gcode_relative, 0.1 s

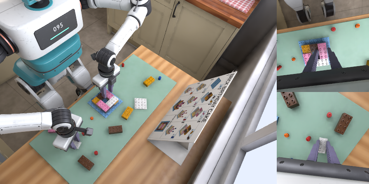R 435 -266 27, 0 0 -100, 28 -96 0, 25. L 386 13 51, 0 0 -100, 7 100 0, 36. Base. Camera 723 -365 866, -22 50 -84, 82 56 12

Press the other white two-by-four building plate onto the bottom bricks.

T1 G91 G1 X0.0 Y0.0 Z0.0 A0.0 B0.0 C0.0 S0.0
T2 G91 G1 X-0.1 Y0.3 Z1.1
